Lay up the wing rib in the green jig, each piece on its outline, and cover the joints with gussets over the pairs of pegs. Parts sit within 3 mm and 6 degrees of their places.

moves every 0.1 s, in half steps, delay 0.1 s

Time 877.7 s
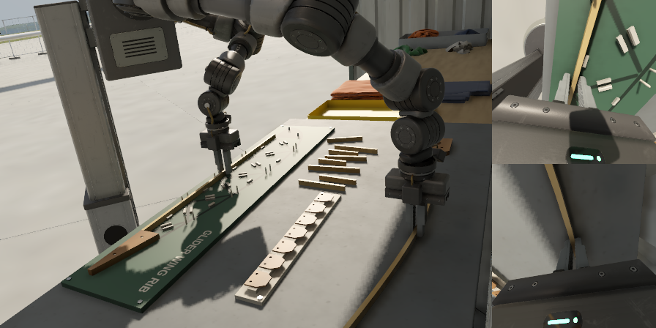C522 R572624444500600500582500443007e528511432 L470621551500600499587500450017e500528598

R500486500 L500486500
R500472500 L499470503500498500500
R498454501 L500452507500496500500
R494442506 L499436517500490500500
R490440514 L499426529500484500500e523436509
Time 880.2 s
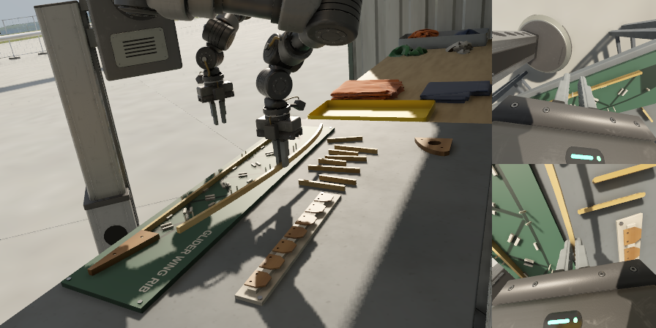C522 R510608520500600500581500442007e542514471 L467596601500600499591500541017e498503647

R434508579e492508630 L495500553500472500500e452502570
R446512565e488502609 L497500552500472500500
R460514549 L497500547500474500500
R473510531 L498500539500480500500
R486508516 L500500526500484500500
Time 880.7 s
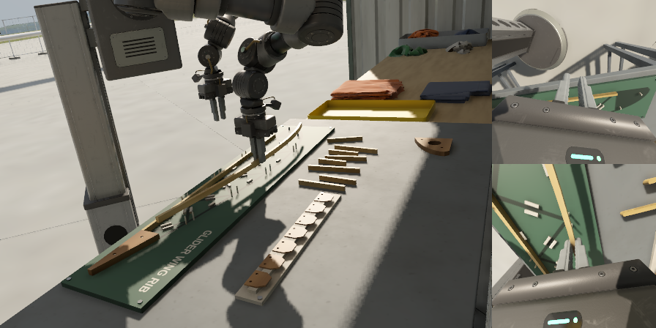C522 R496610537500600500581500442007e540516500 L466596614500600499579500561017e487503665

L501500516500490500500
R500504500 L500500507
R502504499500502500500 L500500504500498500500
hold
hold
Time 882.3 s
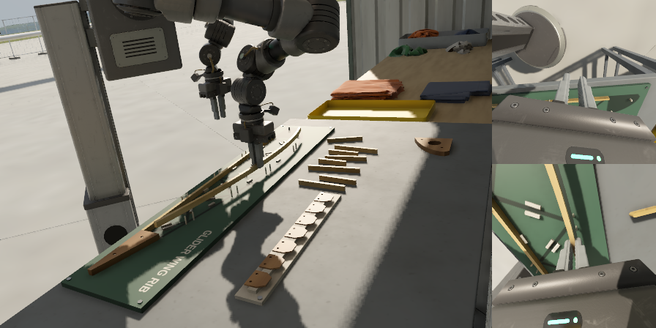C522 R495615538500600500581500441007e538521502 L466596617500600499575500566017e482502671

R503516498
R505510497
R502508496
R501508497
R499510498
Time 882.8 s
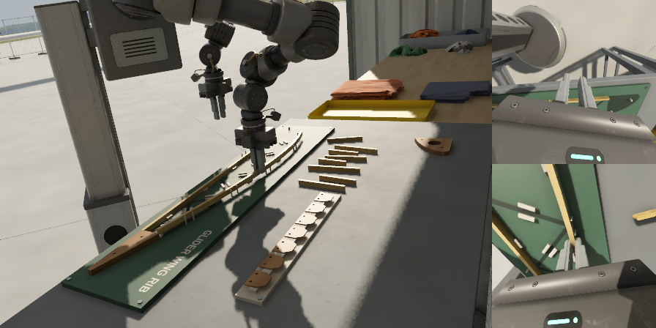C522 R496619537500600500581500441007e537524500 L466596617500600499575500566017e482502671

R499508498
R498506497
R496504493
R496502493
hold
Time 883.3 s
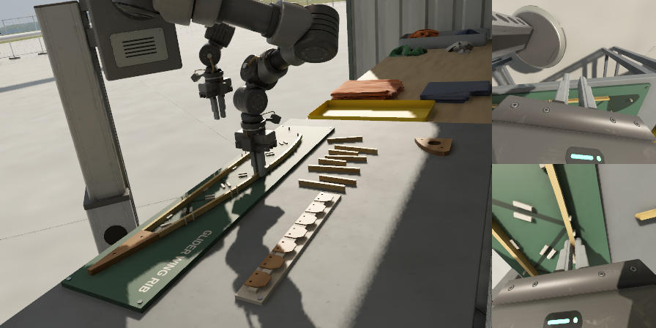C522 R495621537500600500581500441007e537525499 L466596617500600499575500566017e482502671

R497502495
hold
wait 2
R497500495500500500510
hold
hold
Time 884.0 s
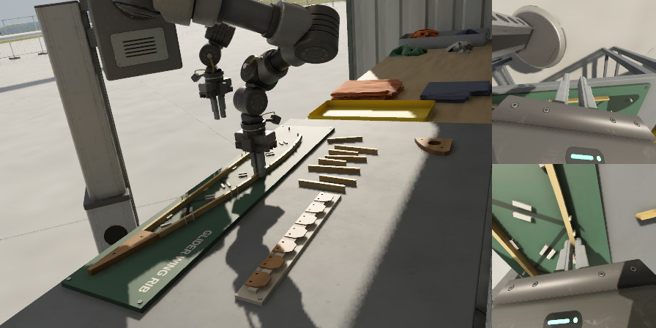C522 R495621537500600500581500441007e537525499 L467596617500600499575500566017e482502671

R499500498
R500498500
R501492502
R501482502
R500470500
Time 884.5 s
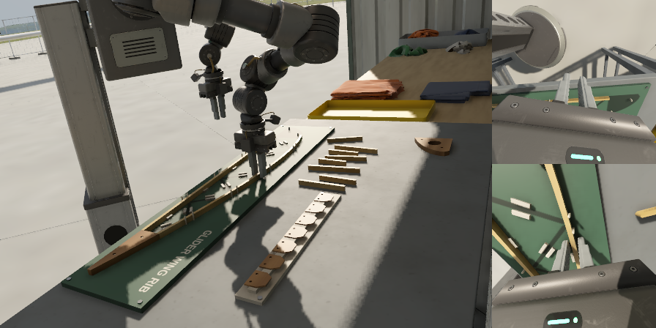C522 R495620536500600500581500441017e537525499 L466596617500600499575500566017e482502671

R506464501500502500500
R517462504500510500500
R536468513500522500515
R562478520500536500500
R586488524500548500500e515468474
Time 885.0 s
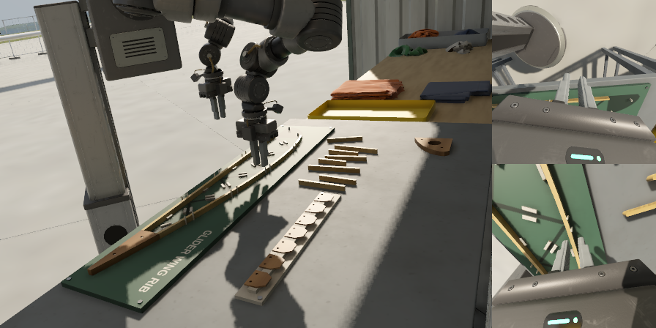C522 R498612537500600501576500435017e539518499 L466596617500600499575500566017e482502671

R605496528500560500500
R610498532500564500500
R613500533500566500500
R614500535500566500500
R614500535500566500500
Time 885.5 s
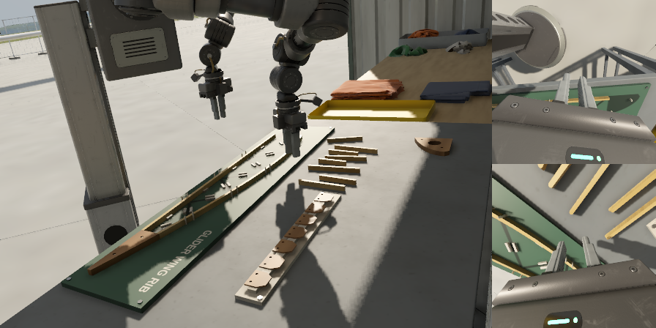C522 R524611545500600500535500406032e542513494 L466596617500600499575500566017e482502671

R614500535500564500500
R616502534502566499500
R605506531501560497500
R587510526499550498500
R564512519499538498500
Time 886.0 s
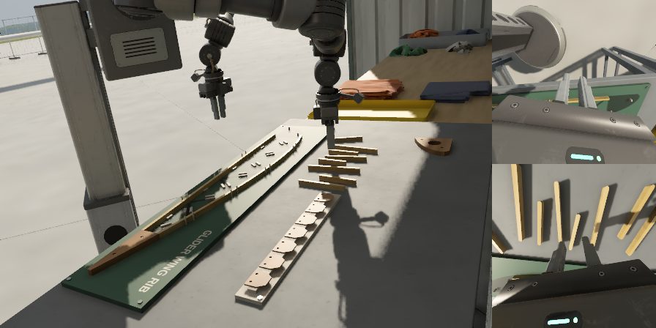C522 R552611553499600500479500402032e540514500 L467596617500600499575500566017e482502671

R541510512501524497500
R520506506501512497500
R508502502
R503502501500502500500
R500502500
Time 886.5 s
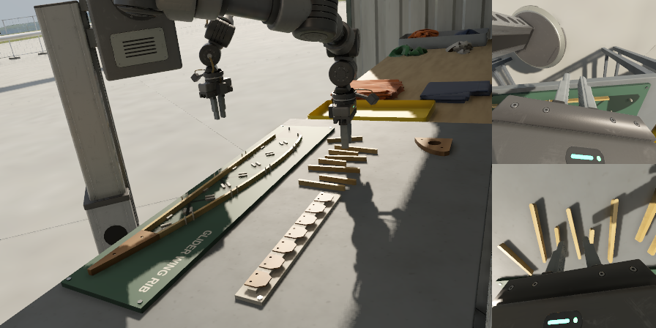C522 R562613556500600500460500408032e538516508 L466596617500600499575500566017e482502671

hold
hold
hold
R502508499
R503518498500500500492
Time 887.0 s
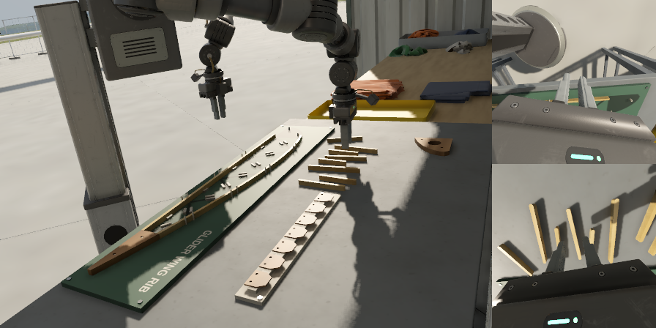C522 R562613556500600500460500408032e538516508 L466596617500600499575500566017e482502671

R502528499
R500534500
R499534498
R501528497
R501520497
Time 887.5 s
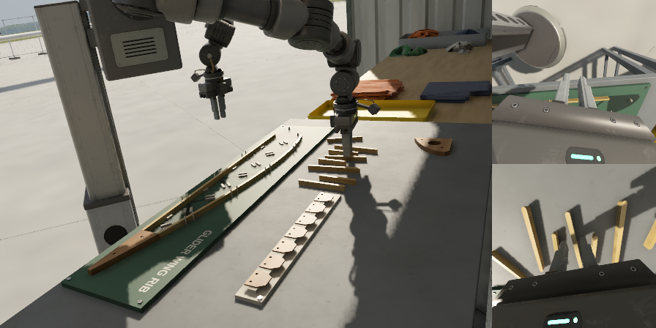C522 R563621556500600500460500408024e536520510 L466596617500600499575500566017e482502671

R500512500
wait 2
R498500501
R500500500500500500476
R500498500
hold
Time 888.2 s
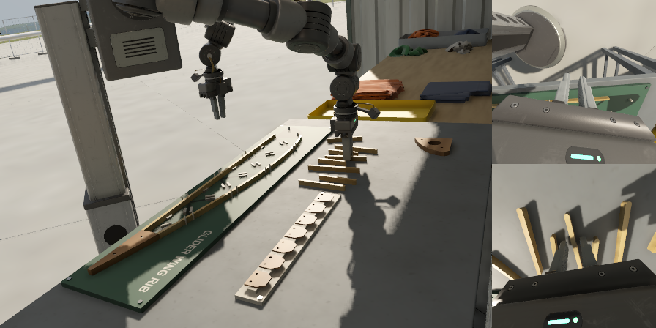C522 R563623555500600500460500408024e534522512 L466596617500600499575500566017e482502671

hold
hold
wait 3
R500492500
R497484499
R489468497500498500500
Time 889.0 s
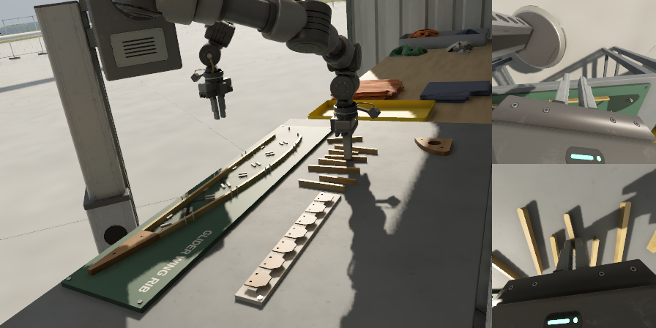C522 R563623556500600500460500408007e535522511 L466596617500600499575500566017e482502671

R475456494500496500500e523466465
R449448490500492500500
R426450488500488500500
R403464485500484500500
R392476483498482501500
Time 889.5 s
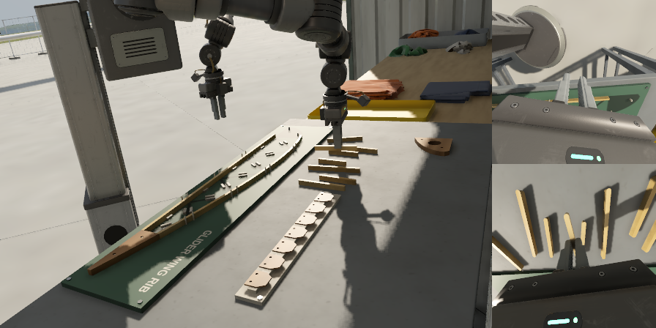C522 R554612554501600500465501406007e540515502 L467596617500600499575500566017e482502671

R384490481499482503500
R385496483499482503500e502498492
R382502482501480502500e501490509
R385500483500480500500
R384502481498482501500e493504530
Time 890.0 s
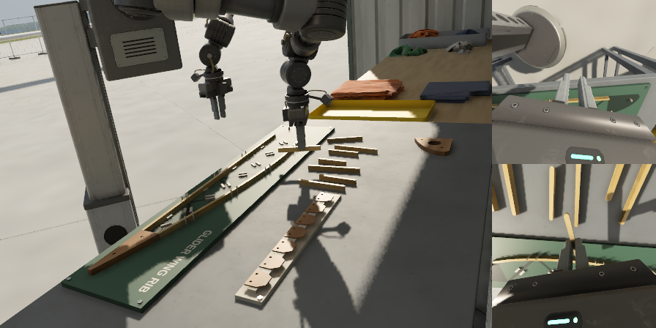C522 R526609550501600501480501402007e541514497 L467596617500600499575500566017e482502671

R387500482498482501500e489500547
R387502482498482501500e485508552
R389504482498482501500e477522557
R403510485500484500500e476524555
R422512488500486500500e477506562
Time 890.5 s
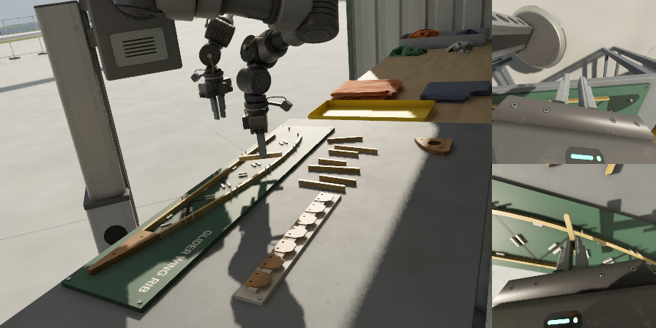C522 R497609545500600500496500400007e538516508 L466596617500600499575500566017e482502671

R447510491501490502500e483500544 L500500500
R468506494
R486504497498498501500
R496506498
hold
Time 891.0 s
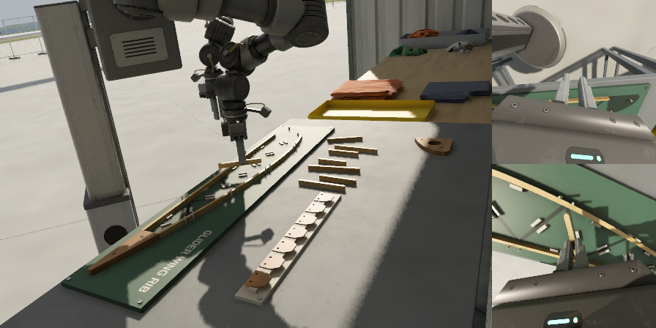C522 R484612543500600500503500400007e534518517 L466596617500600499575500566017e482502671

hold
hold
R500502500
hold
R500500500
hold
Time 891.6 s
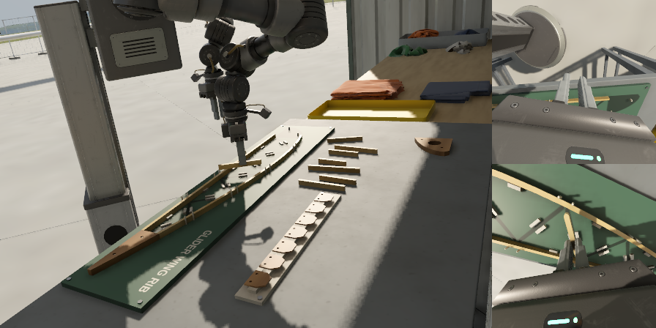C522 R484612543500600500504500400007e533519517 L466596617500600499575500566017e482502671

hold
hold
R500506500500500507500
R500512500500502514500
R502518499501502516500
R503520501502500511500
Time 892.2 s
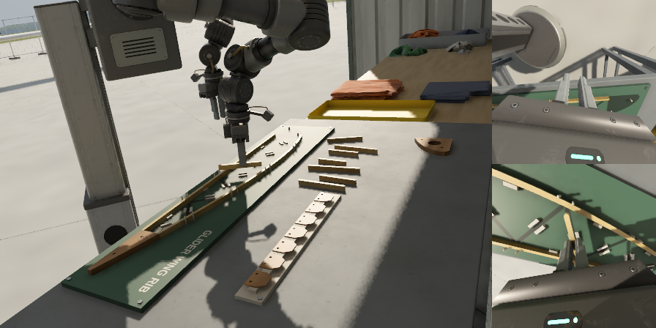C522 R484614543494600499503500400007e534520514 L466596617500600499575500566017e482502671

R507518500
R508512502
R506510501
R500510500500500496500
R499512498500500493500
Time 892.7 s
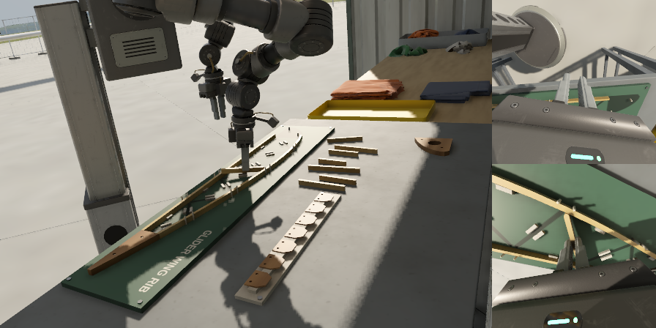C522 R486618544491600500503500400007e535522509 L466596617500600499575500566017e482502671

R497510499500500488500
R497508499500500488500
R497506502501500490500
R498504501
hold
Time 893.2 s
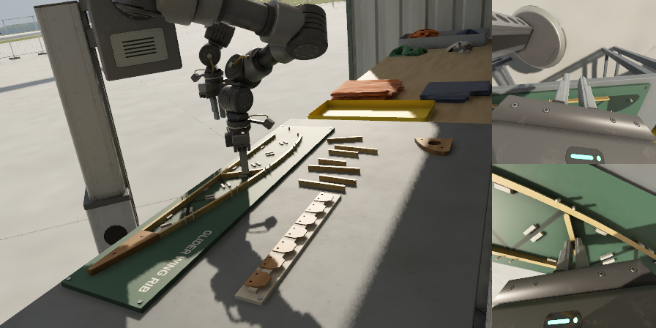C522 R485620544500600500503500400007e533525513 L466596617500600499575500566017e482502671

hold
hold
hold
R500502500
hold
hold
R501502497500500500510
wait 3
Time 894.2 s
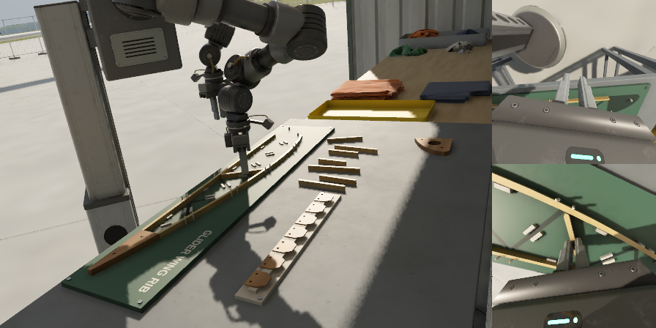C522 R485620544500600500503500400007e532525514 L466596617500600499575500566017e482502671

hold
R500502500
R500498500
R498494501
R500484500
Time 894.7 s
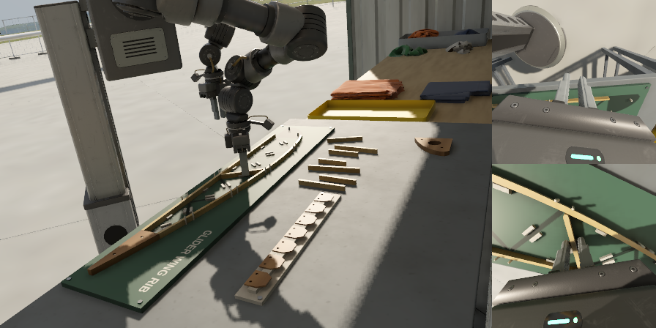C522 R485620543500600500503500400017e532525514 L466596617500600499575500566017e482502671

R500474500
R506466501500502500500
R516466507500504500500
R536472513500508500515
R561480518500514500500
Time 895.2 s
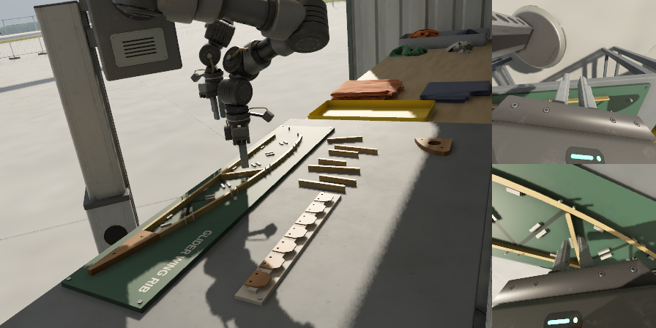C522 R486614544500600500502500400017e534520514 L466596617500600499575500566017e482502671

R583488526500520500500e521464470
R600496531500524500500
R610500535500526500500
R611500534500528500500
R611498537500528500500
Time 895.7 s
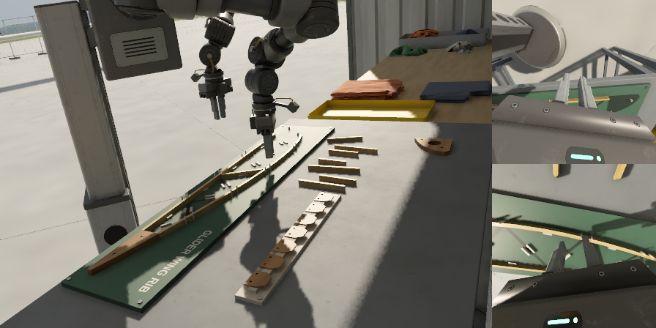C522 R507611550500600500485500401032e539513507 L466596617500600499575500566017e482502671

R611498537500526500500
R611500537502526499500e500486512
R610500535501526497500
R611500537501526497500
R610502535500528500500
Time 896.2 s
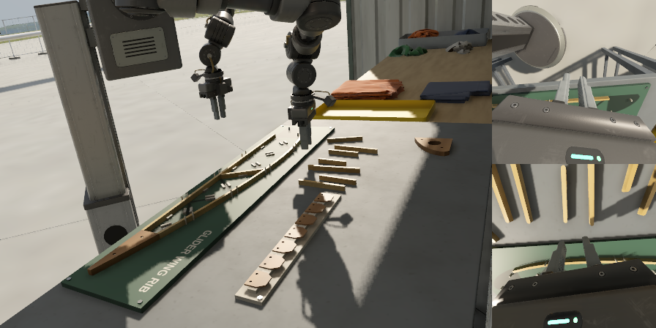C522 R535611560500600500462500408032e539509508 L466596617500600499575500566017e482502671

R601506533500526500500
R583510526500520500500
R562512520501514497500
R541510512501510497500
R523506507
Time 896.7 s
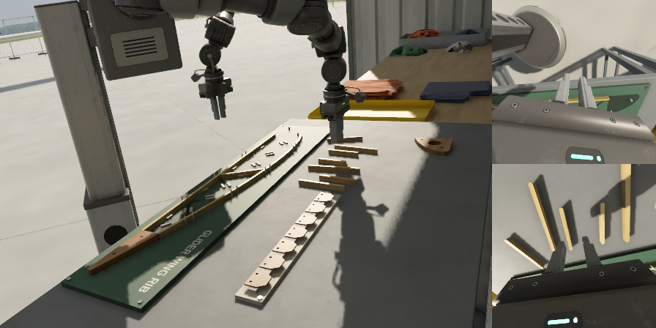C522 R558613567499600500445500417032e534512520 L467596617500600499575500566017e482502671

R508504502
hold
hold
R500500500
hold
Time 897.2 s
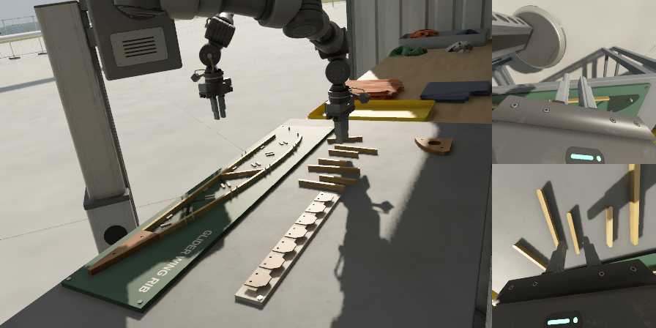C522 R561614568500600500443500418032e532513523 L466596617500600499575500566017e482502671

hold
R500508500500502500500
R500518500500502500492
R500528500
R502532499
R501534497
R500528500
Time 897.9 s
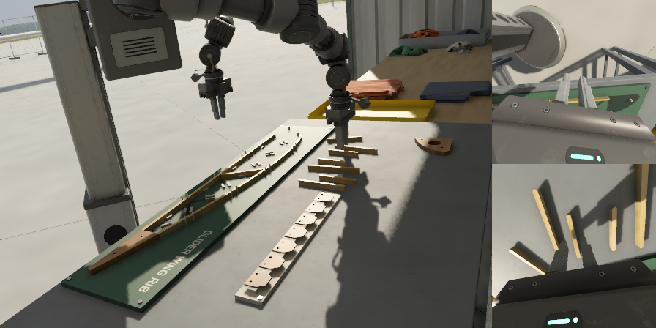C522 R562619568500600500442500418024e530517525 L466596617500600499575500566017e482502671

R500520500
R500510500
hold
R499502498
hold
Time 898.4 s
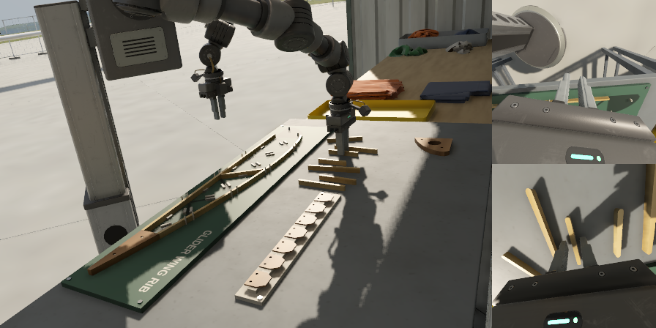C522 R562623568500600500442500418024e527521528 L466596617500600499575500566017e482502671

R500500500500500500476
hold
R500498500
hold
hold
hold
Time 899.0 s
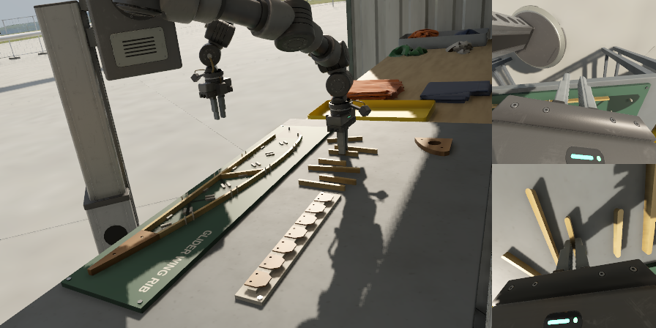C522 R562623568500600500442500418007e527521528 L466596617500600499575500566017e482502671

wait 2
R500492500 L498502508502496499500
R497484499 L498502520503492501528
R490468495 L500506540501484502500
R476454492498498501500 L499508558500476500500
R457444484498496501500 L496512576500468500500
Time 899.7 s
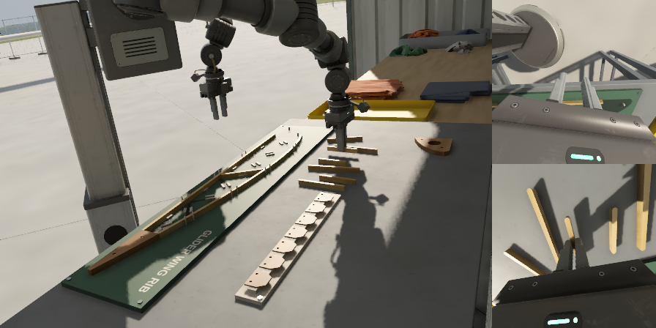C522 R560619567500600500442500418007e530518525 L467597622500600500570500572036e478502675

R433448476500492500500e544454435 L495512586500466500500
R415462466500490500500 L495514590500464500500e373506573
R403476462501490502500 L494512589502462499500e379504562
R397490461499490503500 L495512590502462499500e389496549
R396496459498488501500 L497512589500462500500e405488534
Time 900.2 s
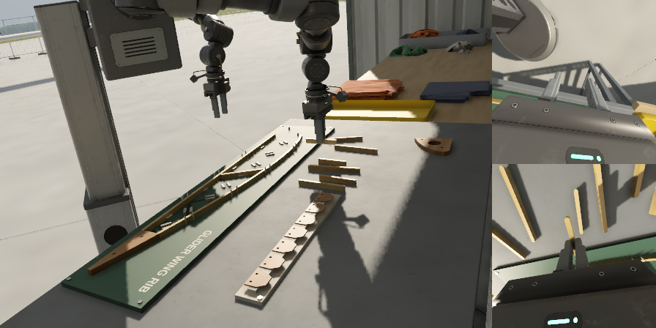C522 R544609561501600500448501415007e539509509 L466600642500600500548500588045e450501693

R397502461498488501500 L497514589500464500500e414486528
R397502461499488503500 L497514589502464499500e426486521
R397502461499488503500 L497514592502464499500
R398500462500488500500 L497514589500462500500
R399500460500490500500 L496514588500462500500
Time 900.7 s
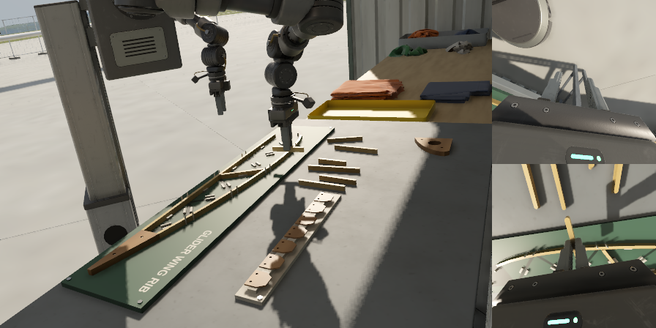C522 R516609551500600500458500409007e540512503 L465604667500600500514500599045e429498700

R397500461498490501500 L496512588502464499500
R399500464498488501500e488508541 L497512589502464499500
R398500462498488501500e483498560 L497514589500464500500
R400500461500488500500e477510562 L495514590500462500500
R401500463500490500500e469522567 L496514588502464499500
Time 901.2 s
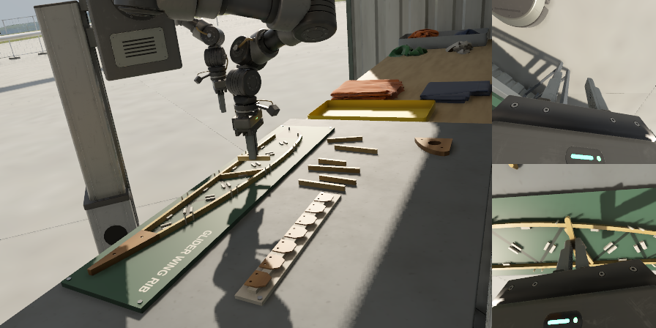C522 R490609541500600500467500406007e537515510 L464607690500600500482500598045e419498701

R413500467498490501500e464512575 L498510575502468499500
R434500473498492501500e465502572 L497508559500476500500
R453500482e473504550 L500506540500484500500
R472500489500498500500e483506530 L500504526500490500500
R489498493500498500500
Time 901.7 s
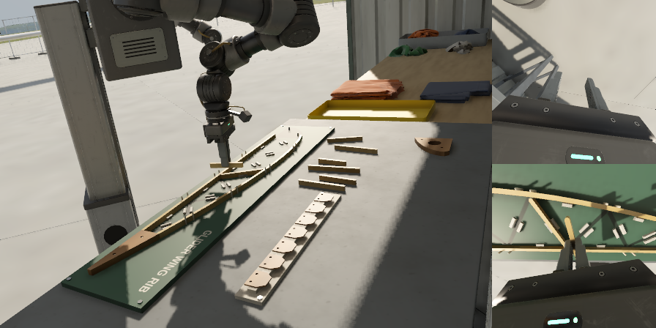C522 R472609535500600500473500404007e529518526 L463610705500600499460500592045e418499701

R496500498
hold
hold
hold
B501500498
L500500500 B503500490
